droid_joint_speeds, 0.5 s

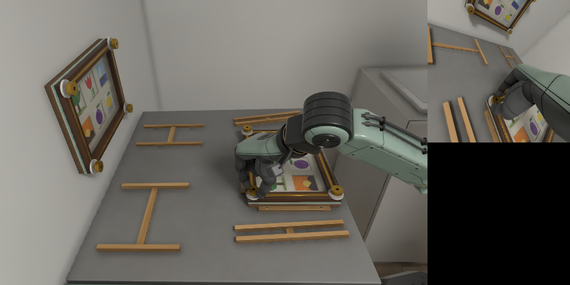R joints -52 19 101 -31 -95 46, 506 392 834, 3 -1 -100, 100 -6 3, 9, tips 18 36 148, 22 74 150, 8 54 83, -14 50 74. Torso joints 583. Base. Camera 186 765 1306, 63 -52 -58, -66 -75 -4

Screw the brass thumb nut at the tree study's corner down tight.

[0.00, 0.00, 0.00, 0.00, 0.00, 0.00, 0.89, -0.026, -0.027, 0.006, 0.016, 0.026, 0.007, 0.000, 0.000, 0.000, 0.000, 0.000, 0.000, 0.000, 0.000, 0.000, 0.000]
